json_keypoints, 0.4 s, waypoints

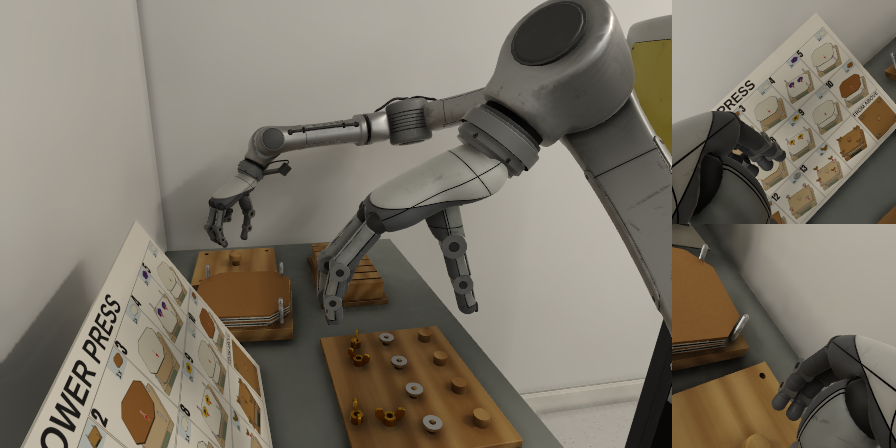R 790 -387 84, 0 0 -100, 79 62 -1, 39, tips 14 23 134, 25 78 135, 7 79 135, -11 44 72. L 520 217 257, 0 0 -100, -100 0 0, 104, tips 9 10 133, 25 -112 135, 6 -113 135, -11 -113 131. Base. Camera 599 571 454, -5 -94 -33, -100 5 2
{"right": {"points": [791.0, -386.2, 203.8, 767.1, -404.9, 84.0, 813.7, -368.5, 83.6], "thumb": [14.1, 23.3, 133.8], "index": [25.2, 78.5, 135.3], "middle": [6.7, 78.8, 135.3], "ring": [-10.7, 43.8, 71.7]}, "left": {"points": [520.6, 217.4, 377.3, 458.3, 217.4, 257.6, 582.0, 217.4, 257.1], "thumb": [8.8, 10.0, 133.1], "index": [24.9, -112.4, 134.9], "middle": [6.5, -112.6, 135.3], "ring": [-11.3, -113.2, 131.3]}, "base": [0.0, 0.0, 0.000]}

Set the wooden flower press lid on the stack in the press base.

{"right": {"points": [790.2, -389.3, 159.2, 767.3, -407.1, 39.1, 814.1, -370.6, 39.4], "thumb": [13.9, 23.2, 133.8], "index": [25.2, 78.6, 135.3], "middle": [6.9, 78.6, 135.4], "ring": [-10.6, 43.8, 71.9]}, "left": {"points": [520.6, 217.5, 377.3, 458.3, 217.4, 257.5, 582.0, 217.4, 257.1]}}
